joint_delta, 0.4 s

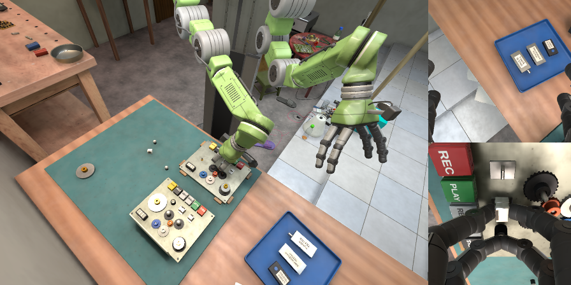R joints -45 49 29 8 36 -127 105, 489 149 889, -9 -31 -95, 96 -27 0, 7, tips 19 -9 145, 18 14 145, -18 6 143, -18 -3 143. L joints 31 -17 83 73 42 -124 135, 509 469 1120, 53 36 -77, 56 -83 0, 126, tips 18 74 147, 18 -74 147, -18 -74 147, -18 74 147. Torso joints 712. Base. Camera 886 220 1518, -58 -16 -80, -35 93 8

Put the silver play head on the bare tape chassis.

R500503495499499500501505t500497499i500503500m500503500r500497500 L501498500501501500500500
